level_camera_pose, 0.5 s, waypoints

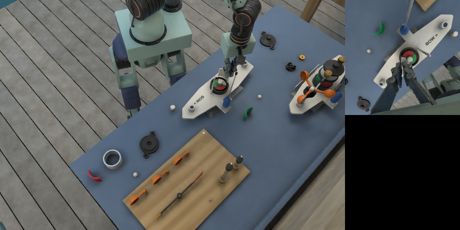R 214 860 640, 0 100 -1, -97 -1 -23, 5. Base. Camera 1004, 0 88 47, 100 0 0
R554715410500600499403499477005 B500500500

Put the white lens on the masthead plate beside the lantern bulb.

R555719411500600501403500477000
